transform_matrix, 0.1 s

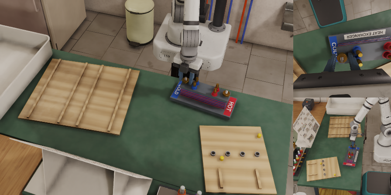R 376 99 94, 0 0 -100, 16 99 0, 35. Base. Camera 1456 284 1156, -64 -22 -74, -32 95 0
matrix: -0.987 0.163 0.001 0.376 0.163 0.987 0.004 0.099 0.000 0.004 -1.000 0.094; gripper: 0.035
base: 0.000 0.000 0.000

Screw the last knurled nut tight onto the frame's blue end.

matrix: -0.996 0.091 0.006 0.376 0.091 0.996 0.006 0.098 -0.005 0.006 -1.000 0.094; gripper: 0.013
